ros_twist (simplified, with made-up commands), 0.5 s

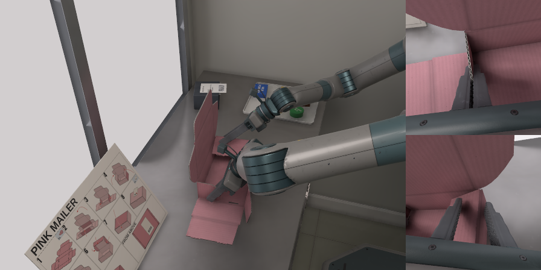R 703 -43 80, 72 32 -62, 9 -92 -38, 44. L 673 187 19, 54 5 -84, 8 -100 0, 2. Base. Camera 313 1112 1051, 30 -73 -61, -93 -35 -4

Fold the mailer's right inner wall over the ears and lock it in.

right_twist: {linear: {x: -0.004, y: 0.007, z: -0.047}, angular: {x: -0.56, y: -0.20, z: -0.02}}
right_gripper: {position: 0.031}
left_twist: {linear: {x: -0.004, y: 0.000, z: 0.004}, angular: {x: 0.00, y: -0.01, z: 0.00}}
left_gripper: {position: 0.000}
cmd_vel: {linear: {x: 0.000, y: 0.000}, angular: {z: -0.002}}
